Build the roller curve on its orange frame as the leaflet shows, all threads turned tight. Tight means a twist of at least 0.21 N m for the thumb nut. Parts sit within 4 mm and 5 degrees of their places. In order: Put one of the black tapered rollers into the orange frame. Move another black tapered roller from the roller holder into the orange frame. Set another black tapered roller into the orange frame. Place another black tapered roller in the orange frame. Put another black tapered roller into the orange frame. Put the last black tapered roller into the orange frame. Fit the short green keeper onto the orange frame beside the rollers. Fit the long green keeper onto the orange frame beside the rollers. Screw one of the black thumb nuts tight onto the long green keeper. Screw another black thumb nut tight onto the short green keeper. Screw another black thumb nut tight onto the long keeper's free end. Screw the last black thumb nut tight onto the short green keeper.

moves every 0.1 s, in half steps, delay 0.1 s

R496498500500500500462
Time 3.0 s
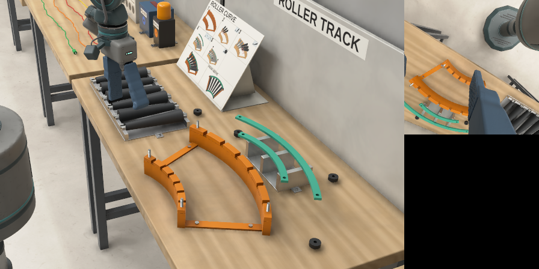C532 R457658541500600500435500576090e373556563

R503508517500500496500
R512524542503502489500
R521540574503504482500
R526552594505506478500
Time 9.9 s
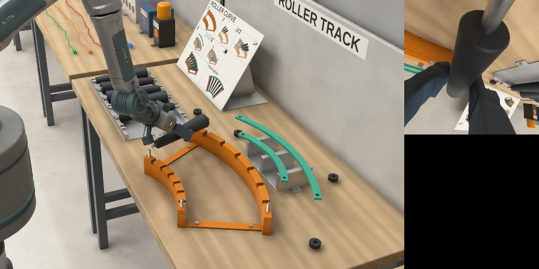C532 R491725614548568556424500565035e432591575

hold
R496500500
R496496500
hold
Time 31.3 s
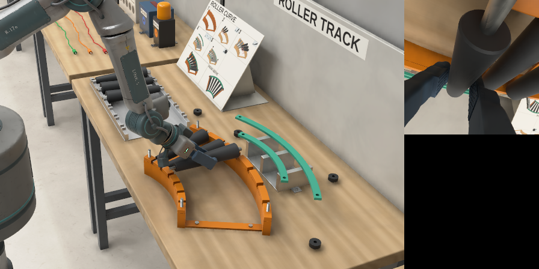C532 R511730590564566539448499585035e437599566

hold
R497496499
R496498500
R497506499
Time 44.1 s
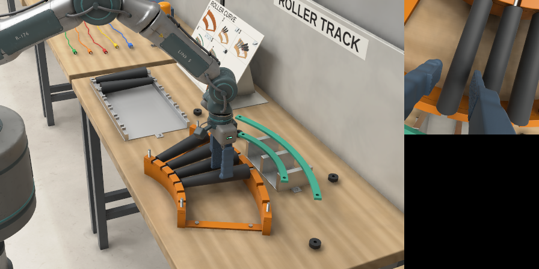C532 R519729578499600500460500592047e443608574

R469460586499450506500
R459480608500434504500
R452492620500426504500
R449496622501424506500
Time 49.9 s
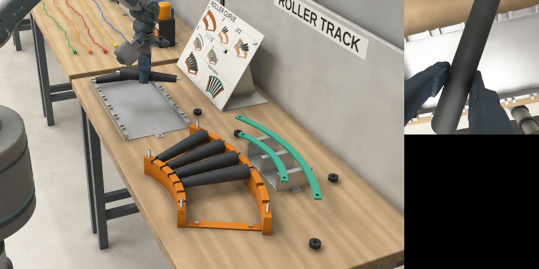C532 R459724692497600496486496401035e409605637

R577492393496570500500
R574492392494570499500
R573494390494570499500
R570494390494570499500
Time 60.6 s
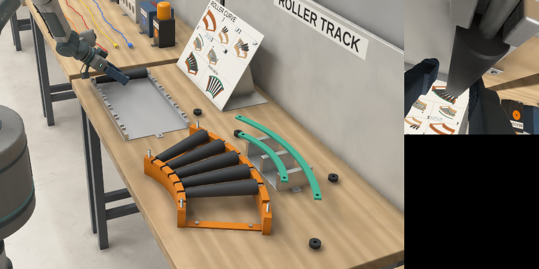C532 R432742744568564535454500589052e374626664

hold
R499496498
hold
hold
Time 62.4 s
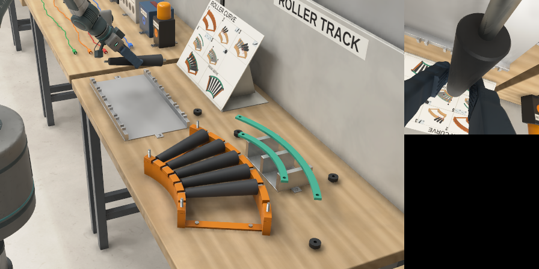C532 R450718723561575526456505590035e384601648

R576496391491504513500
R573494390494506513500
R572494389496506512500
R569496388497506511500
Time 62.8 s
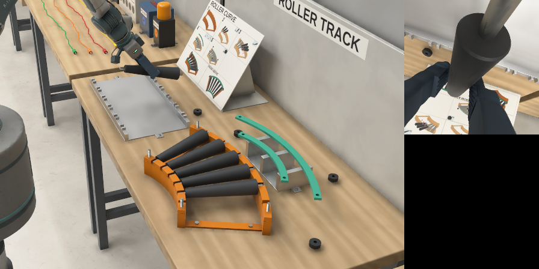C532 R466718701553582520458505591035e396594637

R569496388499506510500
R566496387502506511500
R562494385503506508500
R560494382501508506500
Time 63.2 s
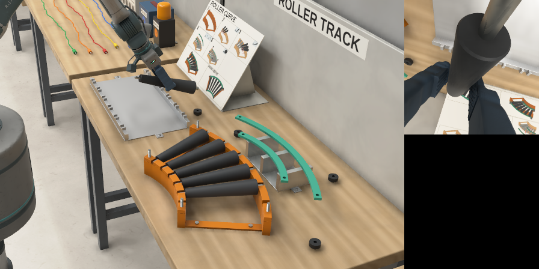C532 R480718678547586519461501592035e406589625

R560494385503508505500
R557496384505508504500
R554496383506508501500
R550494381507510500500
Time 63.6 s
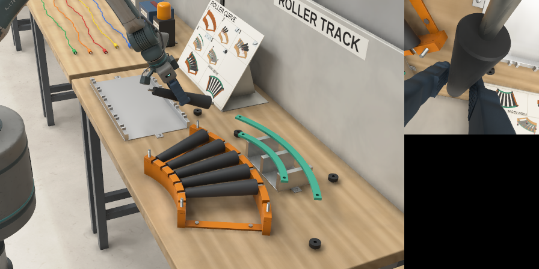C532 R493718654545587520465497594035e414586611

R550492381506510499500
R548494380507510496500
R548494380506510494500
R545492380505510490500
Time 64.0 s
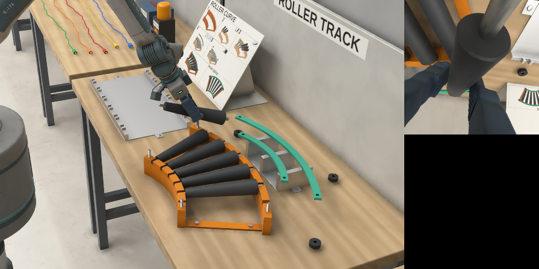C532 R504717629547586522471491595035e421585597

R542492379504510488500
R540490376503510486500
R537492375501510487500
R536492373501512487500
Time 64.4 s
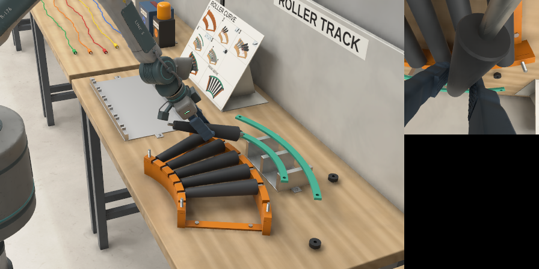C532 R513717603554581522477490597035e425585582

R534492374500512486500
R532490374497512483500
R529490373496510482500
R526490373493512481500
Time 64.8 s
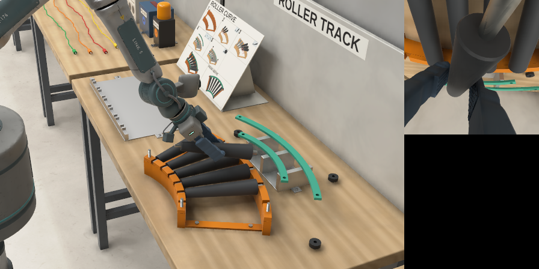C532 R520716577564575517484492598035e428587568

R523494375493512481500
R518504390492510484500
R512518410491508486500
R505538445494506490500
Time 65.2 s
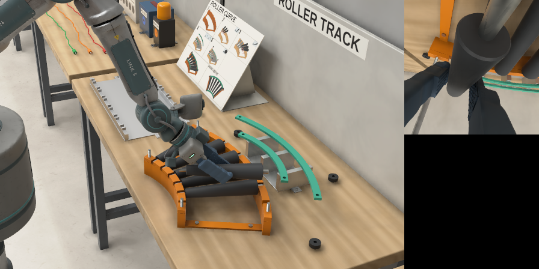C532 R525717552573567509490498599035e430590556

R502552473497504495500
R499552494
R496542500
R495522503
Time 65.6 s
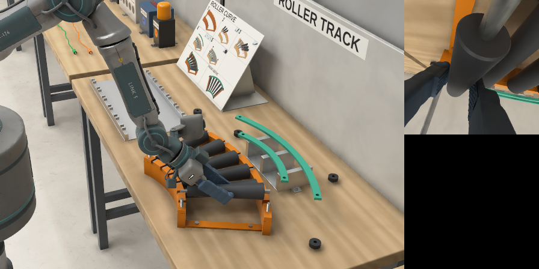C532 R526727546576565506492500600035e436599551

R497506502
hold
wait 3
R495496503
hold
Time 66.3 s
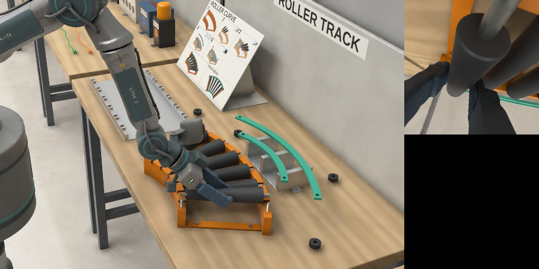C532 R526730547575565506492500600035e437602551

hold
hold
R497504499
R497514499
R497522499499500498500
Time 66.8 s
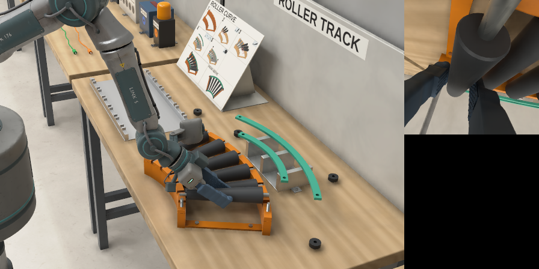C532 R526730547575565506492500600035e438602551

R497524499
R496518500
R496514500
hold
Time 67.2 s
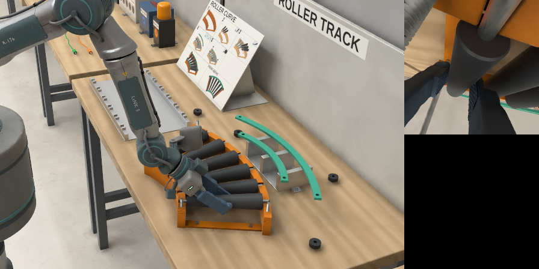C532 R526736547576565506492500600035e440606550

hold
hold
R498498501500500500513
R498498501
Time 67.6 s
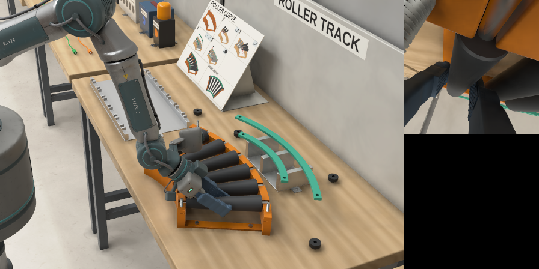C532 R526737547576565506492500600035e441607550

hold
R496496500
R496486500
R497466502
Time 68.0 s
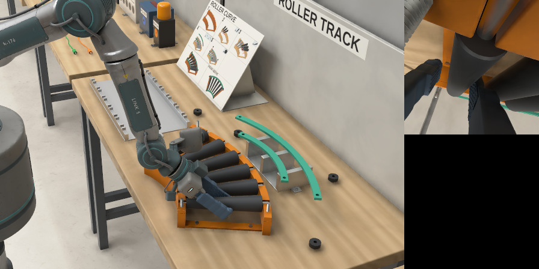C532 R526737547576565506492500600048e441607550

R498442501
R498418501
R497412499
R497418499
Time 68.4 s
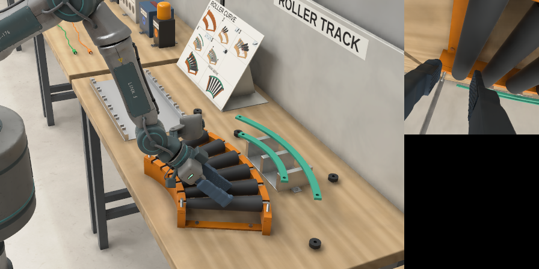C532 R526724547576565506492500600048e436599551

R497444499
R499472498
hold
hold
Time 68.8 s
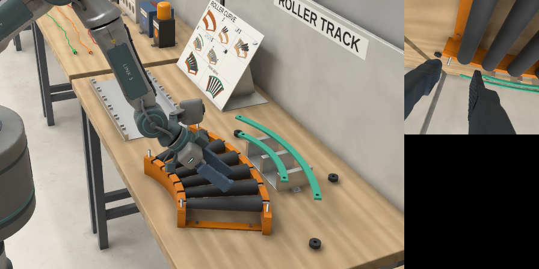C532 R526715547576565506492500600048e430591553

hold
B503501500
B512504500
B525508500
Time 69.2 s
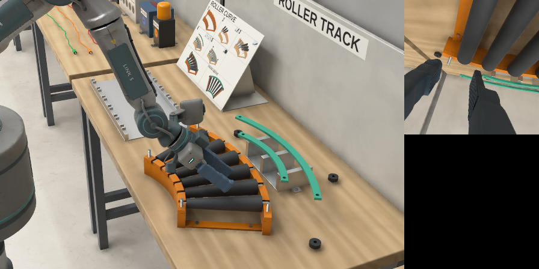C532 R526715547576565506492500600048e430591553

B539511500
B550514500
B557517499
B561518499
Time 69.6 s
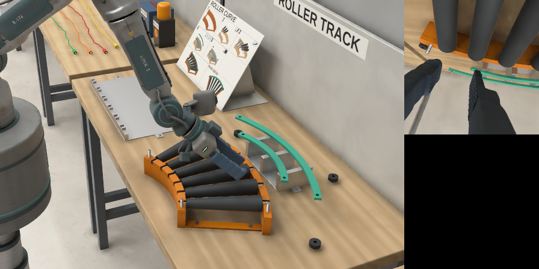C532 R536715562576565506492500600048e439591566

B561518500
B559518500
B553516500
B543513500
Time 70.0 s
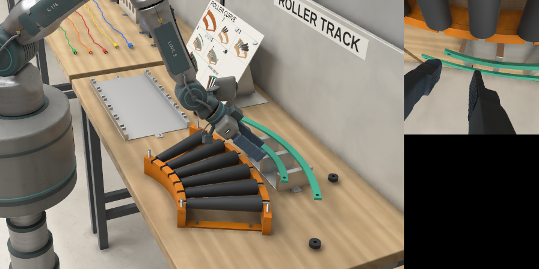C532 R550715584576565506492500600048e453591587

B531509500
B518505500
hold
hold
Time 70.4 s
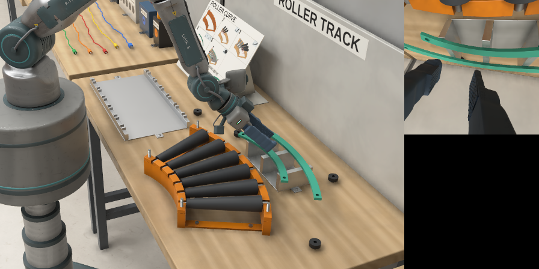C532 R557715594576565506492500600048e460591599

hold
hold
hold
hold
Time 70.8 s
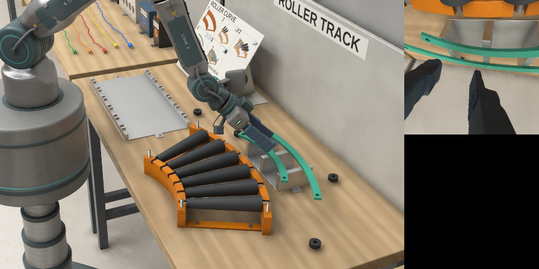C532 R556715594576565506492500600048e461591599

hold
R499498498484488508484
R501500497467474516500
R502498496450462522500
